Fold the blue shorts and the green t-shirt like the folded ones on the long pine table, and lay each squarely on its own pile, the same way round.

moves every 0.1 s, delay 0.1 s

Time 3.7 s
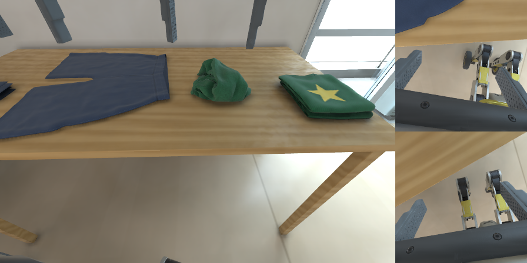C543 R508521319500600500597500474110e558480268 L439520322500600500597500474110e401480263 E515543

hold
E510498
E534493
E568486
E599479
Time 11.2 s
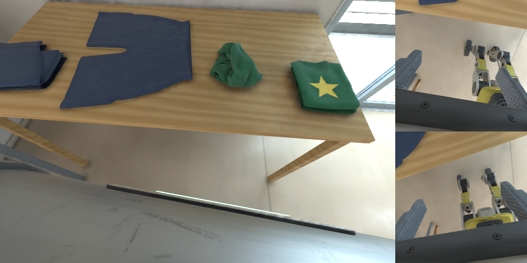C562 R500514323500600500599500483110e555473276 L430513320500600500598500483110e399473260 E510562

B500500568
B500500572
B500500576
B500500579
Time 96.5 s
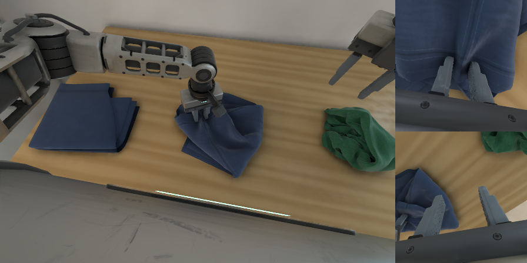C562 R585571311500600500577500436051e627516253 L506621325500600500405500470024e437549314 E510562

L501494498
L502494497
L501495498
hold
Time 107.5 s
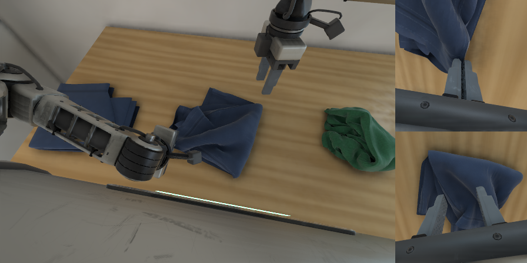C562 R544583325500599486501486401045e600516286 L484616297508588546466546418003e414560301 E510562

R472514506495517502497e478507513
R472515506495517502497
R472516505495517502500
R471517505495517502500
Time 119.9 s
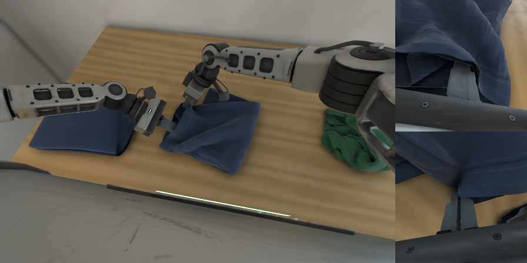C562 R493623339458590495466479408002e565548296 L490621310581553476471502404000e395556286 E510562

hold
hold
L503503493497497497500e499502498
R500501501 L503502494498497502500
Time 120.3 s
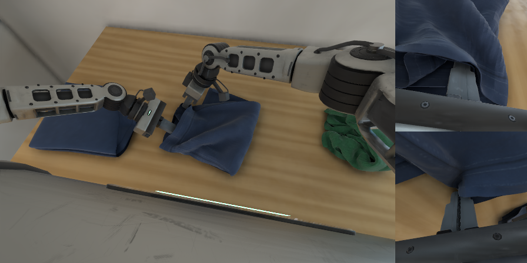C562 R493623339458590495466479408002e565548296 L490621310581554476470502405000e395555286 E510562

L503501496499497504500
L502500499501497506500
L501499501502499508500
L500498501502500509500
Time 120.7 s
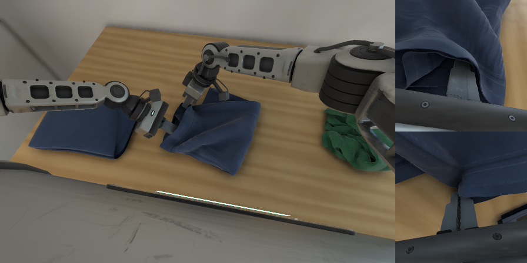C562 R493623339458591495466479408002e565548296 L491621309575563478472500404000e396552289 E510562

L500499501503500510500
L500499502503500510500
L500499502502500507500
hold
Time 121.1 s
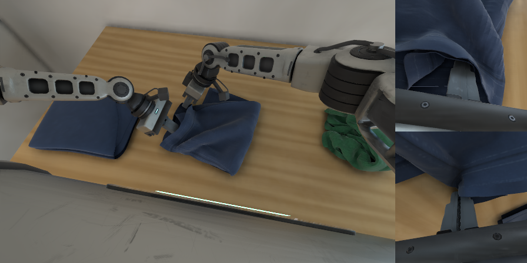C562 R493623339458591495466479408002e565548296 L491621309565574481472500404000e397547293 E510562

hold
hold
L499500494500501500500
L498500489
L497501486500501500500e496496497
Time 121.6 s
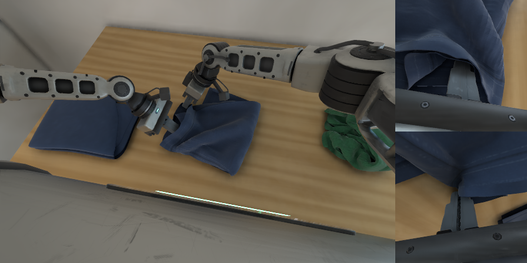C562 R493623339458591495466479408002e565548296 L491620309564574481471500404000e397547293 E510562

R500501500 L497500486
L497500487500501500500
L497500486499502500500
L497500487
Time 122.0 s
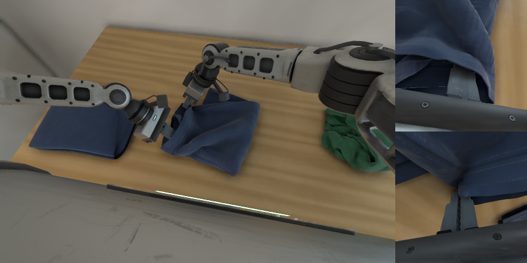C562 R493623339458591495466479408002e565548295 L490621303564575480470500405000e395546291 E510562

L498500487500501500500
L498500492
L499500497
hold
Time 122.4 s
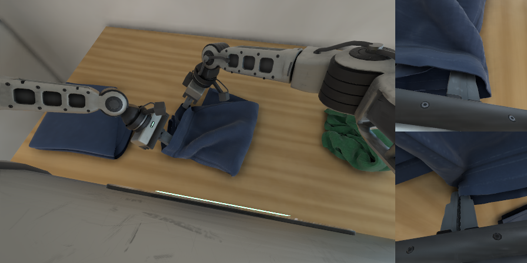C562 R493623339458591495466479408002e565548296 L489621298563574479468500405000e394545290 E510562

hold
hold
R500499501500500499510 L497500502
R500498502499500498512 L494499504
R500498502 L493498504
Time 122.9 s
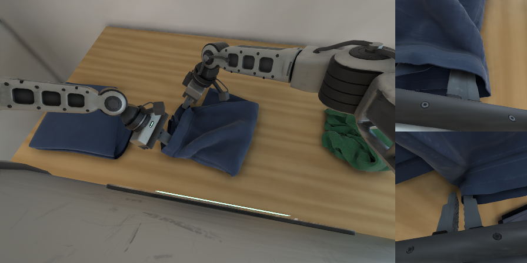C562 R493623339459591495465479408014e565548296 L488621299563574479468500405000e393545290 E510562

R499498502500499499504 L493497504
R499497502500499498500 L492496505
R498495502500499497500 L490495505500500501500
R496494502501500496500 L487492504501500502500
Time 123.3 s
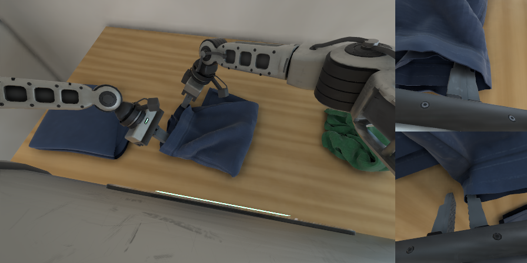C562 R492622340461592494466480408018e563547296 L485619301563575479468500405000e392544288 E510562

R495492503502500495500 L485489504501500503500
R493488503502499494500 L484485505501500504500
R494486503502499494503 L483481505501500504510
R496484501501499495500 L482478505502499507509
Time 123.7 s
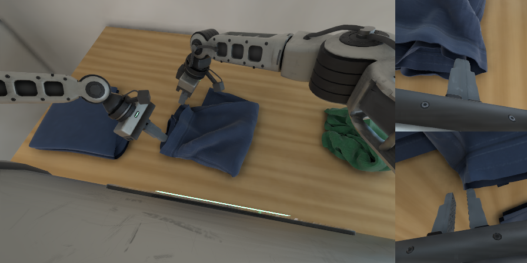C562 R490618341468595496465484408018e559544297 L478614302560578480468500405000e388540284 E510562

R500482499501500496500 L481474504503498510519
R501477498502500497500 L480467505504498513500
R502474497502500497504 L479461505504497514515
R501473497501499497500 L477459506504497515500
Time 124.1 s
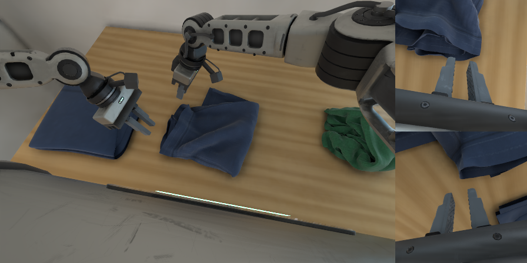C562 R490609341474597498465489407025e558537298 L470601305547587486471500404030e384533279 E510562

R502474496501499496500 L475460507504497515500
R504477495502500494500 L472464508503496513500
R506480494502500492505 L469468509503494512500
R507482493502500490500 L467471511502494512500
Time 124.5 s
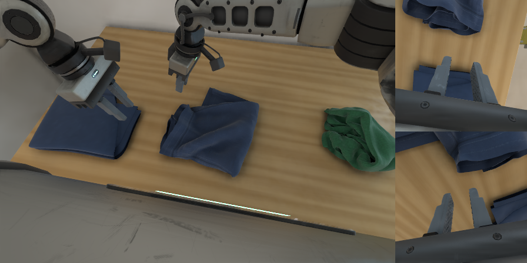C562 R491599339481598501465494407030e560529299 L458585308529595493477500403030e381528275 E510562

R507484493502499490500 L468473512502495511500
R505490495 L479483508501497507500
R503497498501500498500
hold
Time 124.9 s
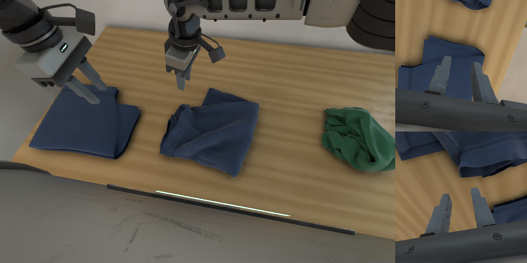C562 R494593337492600503465500406030e559522299 L448576311517598497483500401030e380525271 E510562

hold
hold
hold
R509501500499493499503e500500501 L514504496500494502503e505497512
R519501500499486499506e514500500 L527507493500487503506
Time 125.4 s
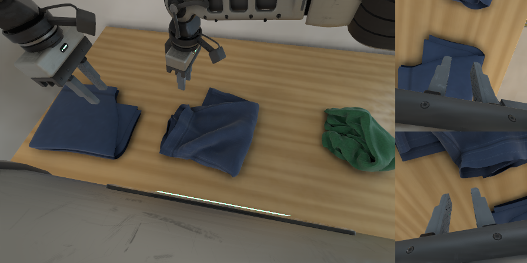C562 R494593337492600504465500406030e559522299 L448576311517598497483500401030e380525271 E510562

R525501501500483499500e519501500 L533508492500485504500
R525501501501482498503 L533509491499485504504
R524502500500482498500 L533509491499485503500
R524502500500483498504 L533508491499485503503
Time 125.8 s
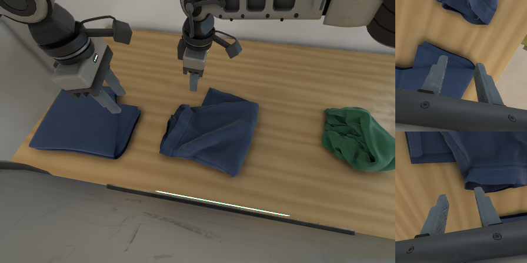C562 R503594337494600502487501401039e566522299 L460579308512599499503499400040e386524283 E510562

R524502501500483498500 L533508491499485503500
R524502501500483498503 L532509491499485503503
R524502500500483498500 L532509491499484503500
R523502499500483498503 L532509490500484504503
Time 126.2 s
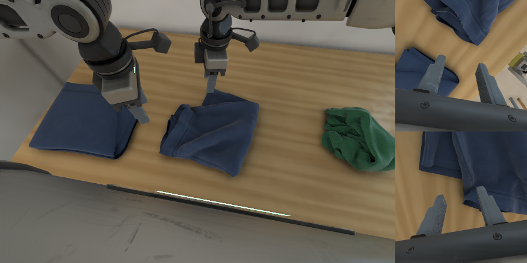C562 R513594337496600500512501401046e573522298 L474583304507600500524498403046e398524299 E510562

R523502499500483498500 L532510490500485504500
R523502498500483498500 L532511490499485503500
R522503498501483499500 L532512491500485503500
R521504497502483500505 L532513491501485503505
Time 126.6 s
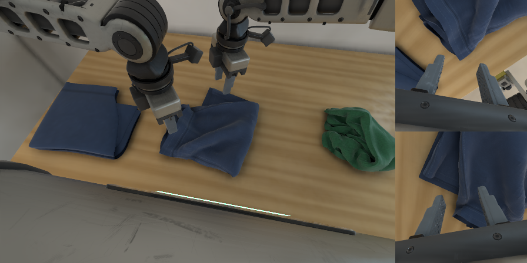C562 R523595337499600500537500407049e580522296 L488587300501600500546500411049e416526311 E510562

R521507496502483502500 L532514491502485502500
R520509497502483502500 L532516491502485502500
R520511497502484502500 L532517490502485502500
R520513497503484503504 L532518490503485502504
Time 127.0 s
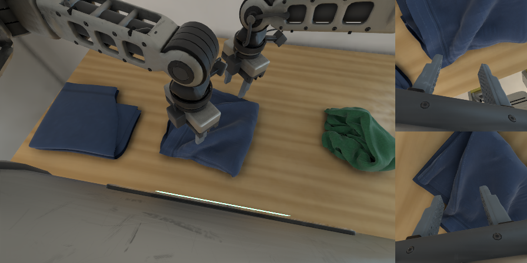C562 R532598336497600502559504420054e589523293 L502593296496600502564504423054e435530317 E510562

R520514496503483503500 L532519491503485502500e544511501
R520515496503483503500 L531520491502485503500
R519515496502483502500 L531520491502485503500
R519515497502483502504 L531520490503486502504
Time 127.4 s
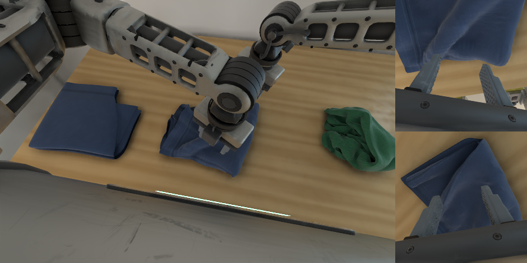C562 R540604334492600505577510437058e598526288 L515601292491600505579510440058e454536318 E510562

R519514497503484503500 L532519490503486502500
R519513496503485503500 L530518491502486502500
R512508497502490501500 L518511494501491501500
R504503499500496500500 L506504498
